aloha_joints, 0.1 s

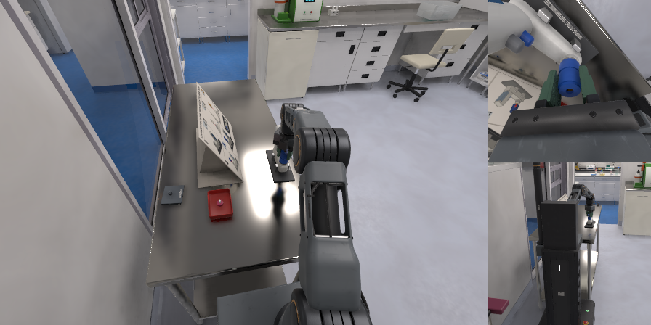R joints 12 52 64 0 64 28, 634 -123 118, 0 0 -100, -65 -76 0, 31. Torso joints 565. Base. Head -10 45. Camera 20 152 720, 70 -12 -71, -17 -99 0
[0.211, 0.904, 1.116, 0.000, 1.123, 0.497, 0.33, 0.565, 0.000, 0.000, 0.000, -0.173, 0.786]

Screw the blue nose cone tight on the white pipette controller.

[0.211, 0.904, 1.116, 0.001, 1.123, 0.950, 0.01, 0.565, 0.000, 0.000, 0.000, -0.174, 0.786]
